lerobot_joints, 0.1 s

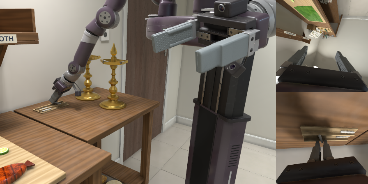R joints 27 77 63 13 11 -11 -7, 515 -430 33, 52 -31 -79, 52 85 1, 13. L joints 84 23 46 121 -73 -75 -2, 293 429 376, 94 13 -31, -18 98 -13, 94. Torso joints 924. Base. Camera 447 713 403, -31 -91 -28, -95 30 5
{"right_j1.pos": 27.1, "right_j2.pos": 77.2, "right_j3.pos": 63.3, "right_j4.pos": 13.3, "right_j5.pos": 10.9, "right_j6.pos": -11.4, "right_j7.pos": -6.9, "right_grip.pos": 14, "left_j1.pos": 83.9, "left_j2.pos": 23.2, "left_j3.pos": 45.7, "left_j4.pos": 120.8, "left_j5.pos": -73.2, "left_j6.pos": -74.6, "left_j7.pos": -2.2, "left_grip.pos": 100, "t1.pos": 924.2, "forward.pos": 0.0, "left.pos": 0.0, "turn_left.pos": 0.0}

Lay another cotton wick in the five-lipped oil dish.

{"right_j1.pos": 27.1, "right_j2.pos": 77.5, "right_j3.pos": 63.2, "right_j4.pos": 13.2, "right_j5.pos": 10.6, "right_j6.pos": -10.9, "right_j7.pos": -6.4, "right_grip.pos": 0, "left_j1.pos": 83.8, "left_j2.pos": 23.1, "left_j3.pos": 45.7, "left_j4.pos": 120.9, "left_j5.pos": -73.2, "left_j6.pos": -74.6, "left_j7.pos": -2.2, "left_grip.pos": 100, "t1.pos": 924.0, "forward.pos": 0.1, "left.pos": 0.2, "turn_left.pos": 0.0}
